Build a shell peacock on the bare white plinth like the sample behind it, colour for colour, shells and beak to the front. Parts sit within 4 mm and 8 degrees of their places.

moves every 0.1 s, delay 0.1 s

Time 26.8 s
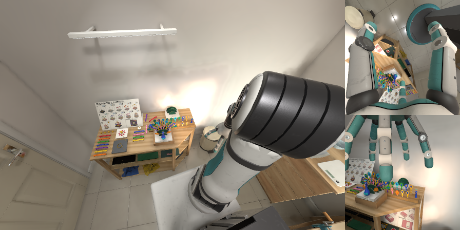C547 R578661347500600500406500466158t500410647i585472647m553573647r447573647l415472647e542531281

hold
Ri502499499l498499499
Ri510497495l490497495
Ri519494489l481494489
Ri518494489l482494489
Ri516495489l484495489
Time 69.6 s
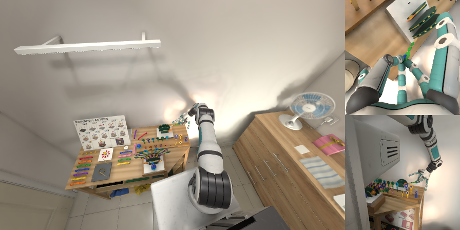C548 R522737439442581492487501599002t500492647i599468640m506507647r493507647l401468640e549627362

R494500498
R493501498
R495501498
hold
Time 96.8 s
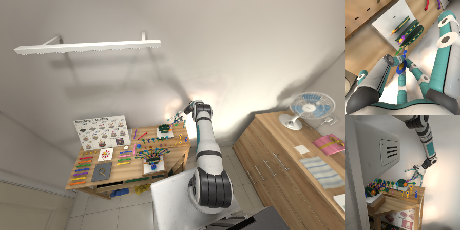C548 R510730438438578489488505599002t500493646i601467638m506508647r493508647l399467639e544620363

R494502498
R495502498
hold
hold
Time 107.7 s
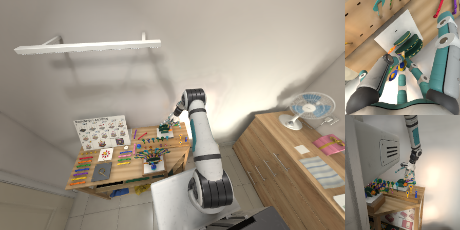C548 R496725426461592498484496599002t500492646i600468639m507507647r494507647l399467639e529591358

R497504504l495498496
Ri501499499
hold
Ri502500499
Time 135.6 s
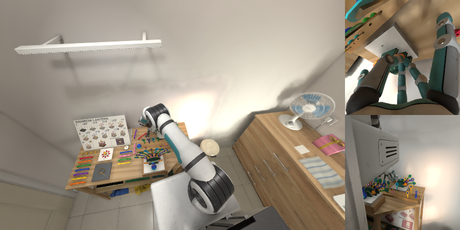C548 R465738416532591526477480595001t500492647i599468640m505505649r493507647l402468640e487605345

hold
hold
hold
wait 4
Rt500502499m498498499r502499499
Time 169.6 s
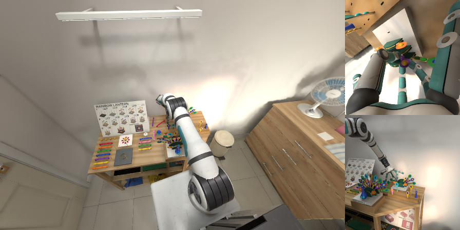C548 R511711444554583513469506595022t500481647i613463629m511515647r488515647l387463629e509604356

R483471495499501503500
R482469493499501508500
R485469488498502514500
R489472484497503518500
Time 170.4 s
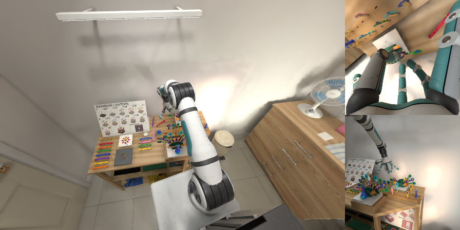C548 R500691434522597506472501596022t500481647i613463629m511515647r488515647l387463629e513578349

R502492476497503519500
R504496475497503519500
R505499474497503519500
R505503474497502519500
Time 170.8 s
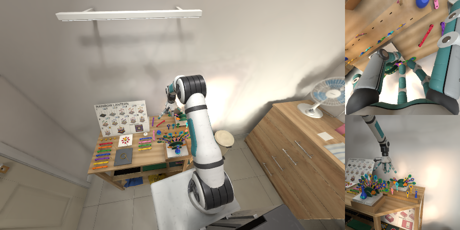C548 R500688424495600501477498597022t500481647i613463629m511515647r488515647l387463629e521566344

R506507475497502518500
R506512478497503517500
R504517481497503516500
R502520486498502514500
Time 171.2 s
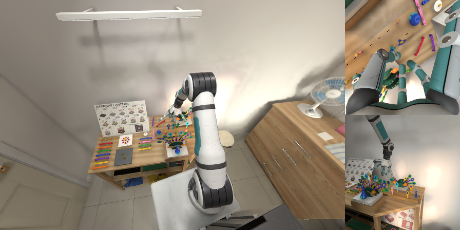C547 R501692414470595497481497598022t500481647i613463629m511515647r488515647l387463629e529562342

R500522491499501512500
R499517496499501508500
R499508498
R500501499500500501500
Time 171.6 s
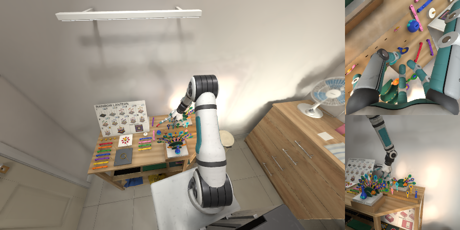C548 R500700411457590496484497599022t500481647i613463629m511515647r488515647l387463629e533567346

hold
hold
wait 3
R494505497
R489512496501501501500
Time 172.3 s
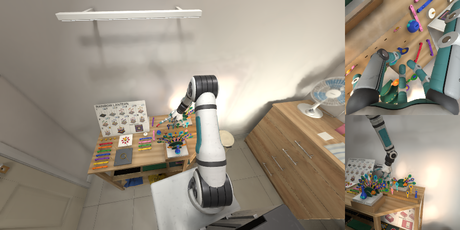C548 R500700411456590496483496599022t500481647i613463629m511515647r488515647l387463629e533567346

R488517496
R492519498
R494520499
R494518500
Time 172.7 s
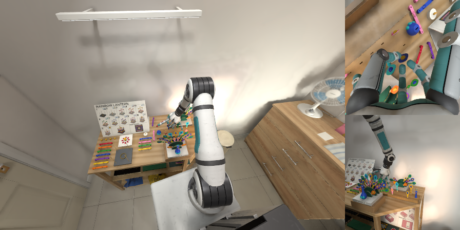C548 R496707410456590497484496599022t500481647i613463629m511515647r488515647l387463629e531571349

R496511499
hold
hold
Rt500502500m499498500r502498500
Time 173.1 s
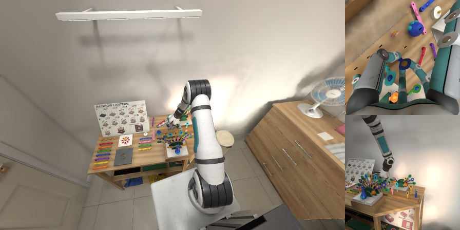C548 R494713410456590497484496599022t500481647i613463629m511515647r488515647l387463629e530575351

Rt500505500m497496500r504495500
Rt500505500m497496500
Rt500505500m497495500r504495500
Rt500505500m496495500r504495500
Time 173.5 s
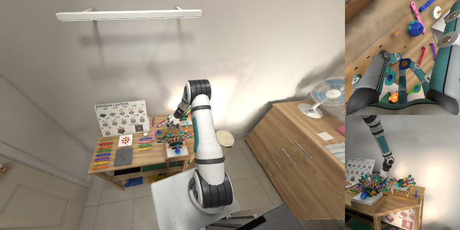C548 R494712410456590497484496599014t500485647i613463629m509513647r491512647l387463629e530575351

Rt500505500m496495500r504495500
Rt500505500m496495499r505493501
Rt500506500m495494501
Rt500503499r504496498
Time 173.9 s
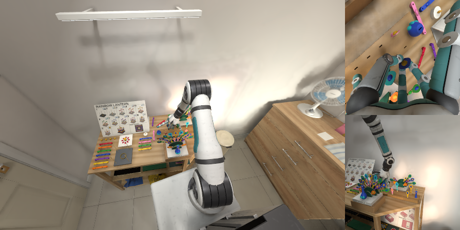C548 R494712410456590497484495599004t500491647i613463629m507508648r494508649l387463629e530575351

Rt500504497i498501502m495496496r505494495l502501502
Rt500505496i495501504m495496494r506494494l505502505
Ri494502505l506502505
Rt500504497i494502505r505494495l506502505
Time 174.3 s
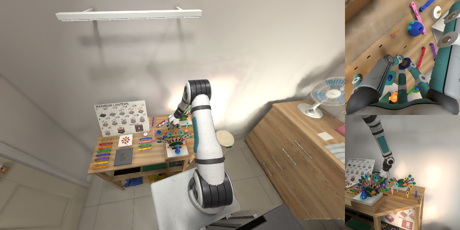C548 R494713410456590497484496599002t500492647i611464631m507507649r494507650l389464631e530575351

R501497499i494502505m495496496l506502505
R501489499i494502505r505494496l506502505
R501480499i495502504l506502504
R500470501500500496500i497501502l503501502
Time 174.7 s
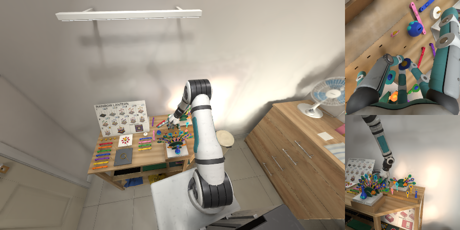C548 R494710410456590497484495599002t500492646i603467638m507507648r494507649l397467638e530572349

R498463504501500491500
R495462513502499487500l502500501
R494466521502500484500i499500501
R494472528502500483500i498501501
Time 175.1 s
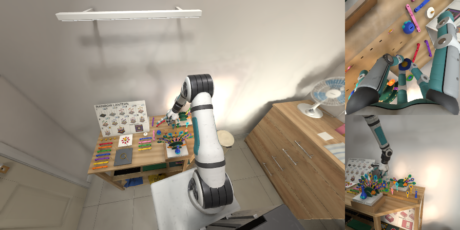C547 R493697412466594499484496599002t500492646i601467639m507507648r494507649l400468639e527565344

R493479530502500482500i499500501l502501501
R494486531502500482500
R494491531502500483500
R496496532502501483500i503499498r506494496
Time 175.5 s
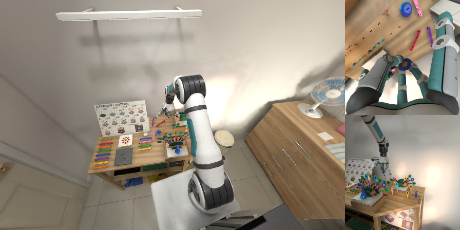C548 R491688425491600502482497598002t500492646i600467640m507507648r494507649l403468641e520567344

R497501532502501483500i504499497
R499508531502500483500
R501515530502499483500
R505521525503500483500
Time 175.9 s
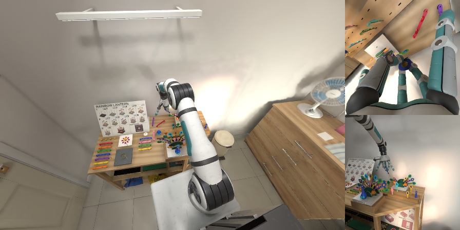C548 R490689439516599504483499598002t500492646i603467638m507507648r494506649l403469641e512582350

R509525519503500485500
R511524512502500488500
R512522507502500491500
R512518504502500494500
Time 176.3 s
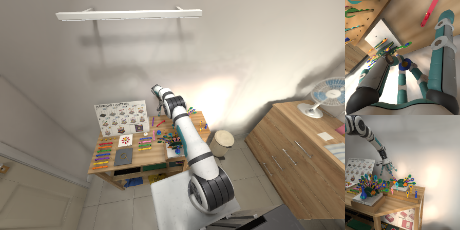C548 R493698447537593507482500598002t500492646i602467638m507507648r494506649l403469641e507603355

R510513502501499496500t500503499r506493495
R507507500
R503502499500500499500r505494496
Rr505495496
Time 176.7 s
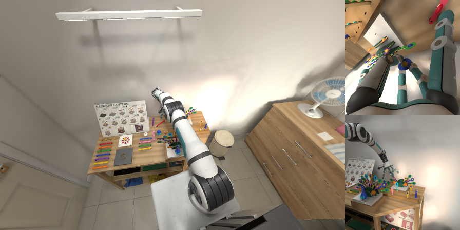C548 R497705449543590508482500598002t500491647i602467638m507507648r494506649l403469641e506610356

hold
hold
hold
hold
R502499499500499499500
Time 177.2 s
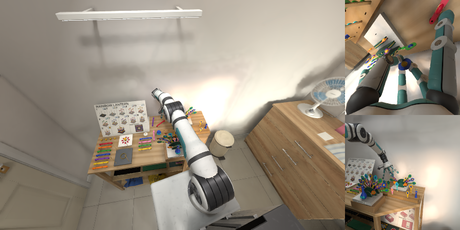C548 R497705449543590508482500598002t500491647i602467638m507506647r494506648l403469641e506610356

R502500500499498498500
R502500500499497498500
R502500500499497498500
R503500500500498498500
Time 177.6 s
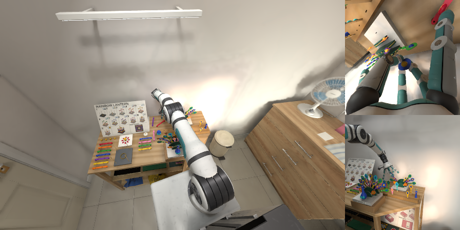C548 R497705449545589509479501598002t500491647i602467638m507506647r494506648l403469641e506612356

R504502499500499498500
R506502500500499499500
R507503500
hold
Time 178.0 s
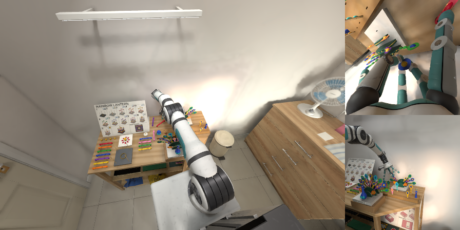C548 R499706450547588509477502597002t500491647i602467638m507506647r494506648l403469641e506613356

hold
hold
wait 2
R505502499
R508504500
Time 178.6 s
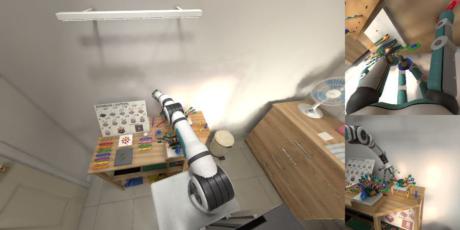C548 R499707450547588509477502597002t500491647i602467638m507506647r494506648l403469641e506613356

R510506500499500500500
R509505500
R506503499
hold
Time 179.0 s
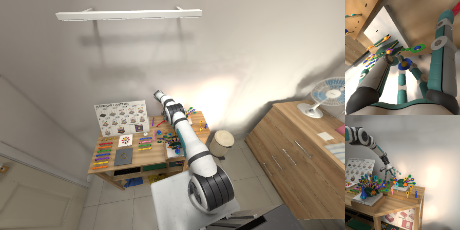C548 R503709450547588508477503597002t500491647i602467638m507506647r494506648l403469641e507615357

hold
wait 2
Rt500502499i501500499m498498498r503497498
Rt500499500i501500500m500499500r500499500
Rm500501500r500501499
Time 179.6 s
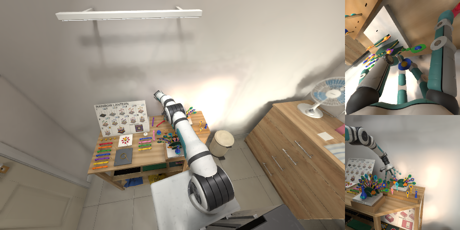C548 R503709450547588508477503597002t500491647i601467639m507507647r494506648l403469641e507615357

Rt500499500m500501500r499501499
Ri501500500r499501499
Rt500499500m501501500r499501500
Rt500495500m503504500r498504500l499500499
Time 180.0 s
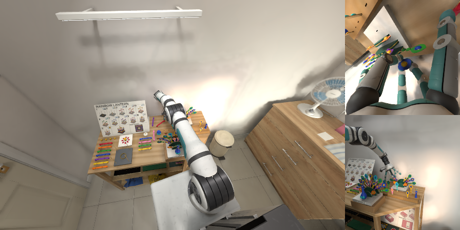C548 R503709450547588508477503597005t500489647i603467638m508507648r493507648l403469641e507615357

Rt500492499i505498496m503507499r496507499l492497495
Rt500493499i505498496m503507499r496508499l490496493
Rt500496500l490496492
Ri504498496r499503500l492497493
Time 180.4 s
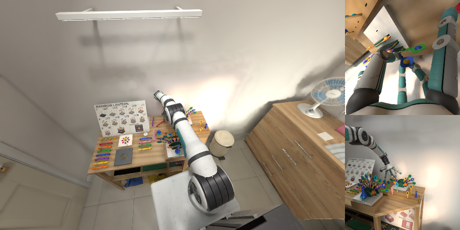C548 R503709450547588508477503597019t500482646i606466636m511513646r489514647l395466636e507615357

Ri505498496l494498495
Ri506498495l496499497
hold
Rl499500499
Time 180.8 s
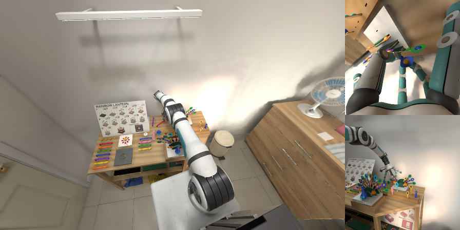C548 R503709450547588508477503597022t500481647i612464630m512515647r489515647l388463630e507615357

Ri501500499
hold
R499495499i502499498
R495487498
R493479495
R493473493i501500499
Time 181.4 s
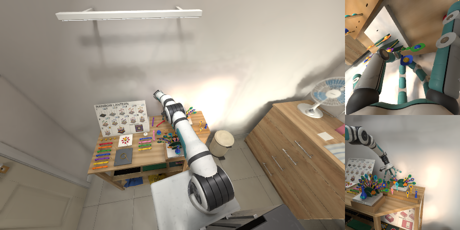C548 R502707450547588508477503597022t500481647i612463630m512515647r489515647l387463629e507613357

R502474489500500502500
R518481484500501504500
R532487479500501505500
R540491475500501507500i502499498
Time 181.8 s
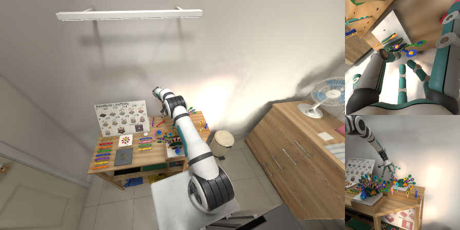C548 R505697445544589509478502597022t500481647i611464631m512515647r489516647l387463629e511592354

R546493472499501509500
R549496471499501511500
R549499471499501512500
R549502472499502512500
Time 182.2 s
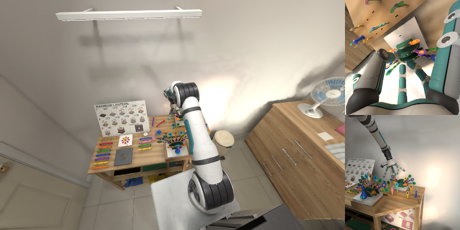C548 R520695436534594508478500598022t500481647i613463629m512515647r489516647l387463629e520577350

R549504472499502512500
R548506472500501512500
R548507472500501511500
R547509473499502511500
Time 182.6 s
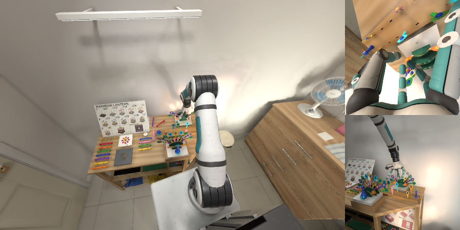C548 R540697424517598507480497598022t500481647i613463629m512515647r489516647l387463629e535566345

R546512474499501510500
R545516474500501509500
R542517475500501508500
R532516481500501506500
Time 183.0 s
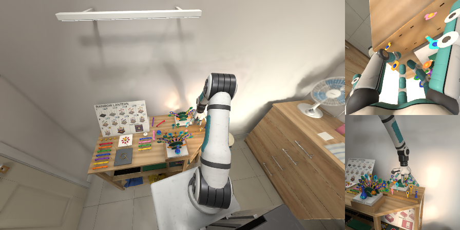C548 R560703414502600506483495598022t500481647i613463629m512515647r489516647l387463629e549564343

R521514487500500503500
R509508493
R502502497
hold
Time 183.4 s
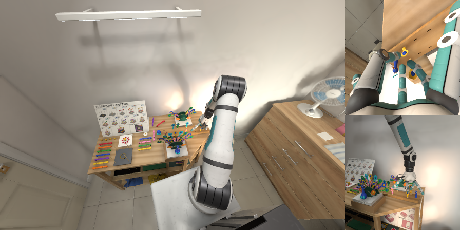C548 R569709408496600506484494598022t500481647i613463629m512515647r489516647l387463629e556566343

hold
hold
hold
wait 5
R497506500499499501500
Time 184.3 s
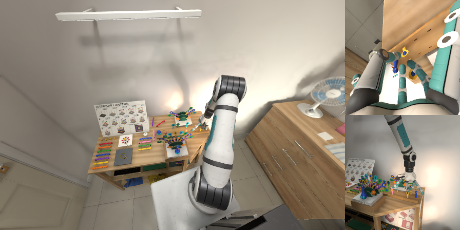C548 R569709408496600506484494598022t500481647i613463629m512515647r489516647l387463629e556566344

R495513501
R495517500499499501500
R496517499
R497517499
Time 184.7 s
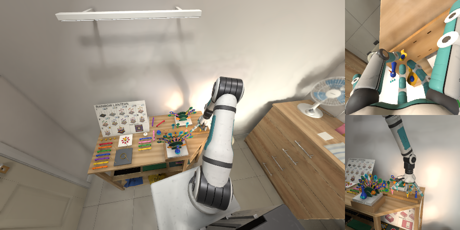C548 R568714408495600504482495598022t500481647i613463629m512515647r489516647l387463629e556570346

R498515500
R498509499
R499503499
hold
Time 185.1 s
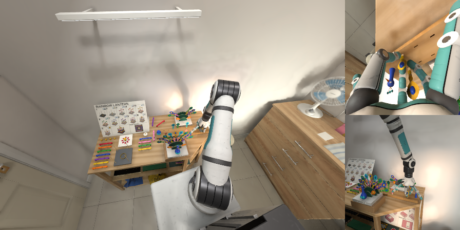C548 R567720408495600504482495598022t500481647i613463629m512515647r489516647l387463629e556574349

Rt500502500m499499500r501498500
Rt500506500m497496500r503496500
Rr503496500
Rt500506500m497496500r503495500
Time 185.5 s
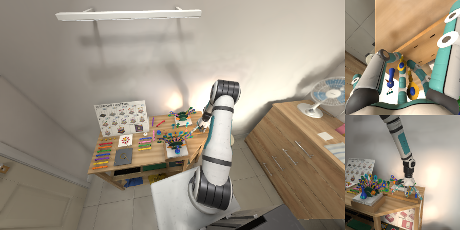C548 R567720408495600504482495598019t500483647i613463629m511514647r490514647l387463629e556574349

Rt500506500m496496500r503495500
Rt500506500m497496500r504495500
Rt500506500m496496500r504495500
Rt500505500m496495500r505494502
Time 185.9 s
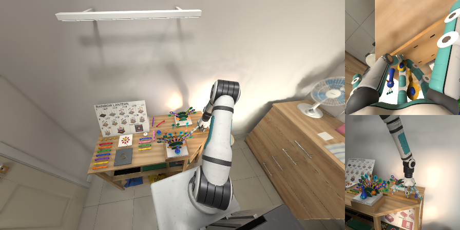C548 R567720408495600504482495598005t500492647i613463629m507509647r493509648l387463629e556574349

Rt500501499m495494501r503497500
Rt500504497i499501501m496496498r505495495l500500501
Rt500507496i497501503m496495495r505494493l504501504
Ri495502505l506502505
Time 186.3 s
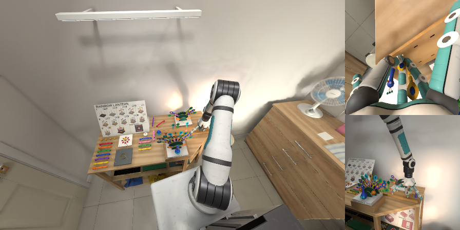C548 R567720409495600504482495598002t500492648i613463629m507507650r494507650l387463629e556574349

Rt500506497i494502505l506502506
Ri495502504m496496496l503501503
Ri496501503l501501501
R500497499i495502504m495496497
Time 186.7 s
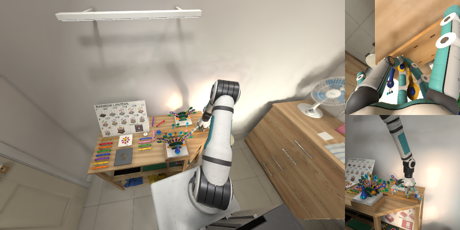C548 R567720408495600504482495598002t500494647i606466635m507508648r494508649l394465635e556574349

R500489498i494502504m495496497l501500501
R499479499
R491472505
R482469512i497501502
